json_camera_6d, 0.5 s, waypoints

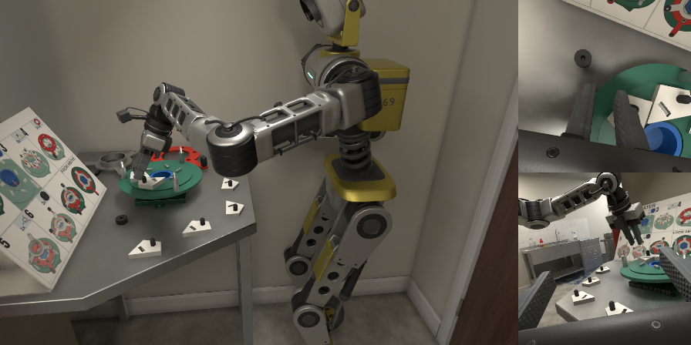R -8 -130 1121, -58 13 -81, -80 -30 52, 110. L -307 -1 899, -44 85 28, -26 -42 87, 21. Base. Camera 514, -1 -90 -44
{"right": {"position": [-0.008, -0.130, 1.121], "rotation": [0.178, -0.945, -0.276, -0.798, -0.303, 0.522], "gripper": 0.110}, "left": {"position": [-0.307, -0.001, 0.899], "rotation": [-0.858, -0.313, -0.407, -0.257, -0.424, 0.868], "gripper": 0.021}, "base": [0.000, 0.000, 0.000]}

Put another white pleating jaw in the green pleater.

{"right": {"position": [-0.008, -0.130, 1.120], "rotation": [0.178, -0.945, -0.276, -0.797, -0.303, 0.523], "gripper": 0.110}, "left": {"position": [-0.245, 0.099, 0.784], "rotation": [-0.892, -0.449, -0.044, 0.175, -0.434, 0.884], "gripper": 0.021}, "base": [0.000, 0.000, 0.000]}
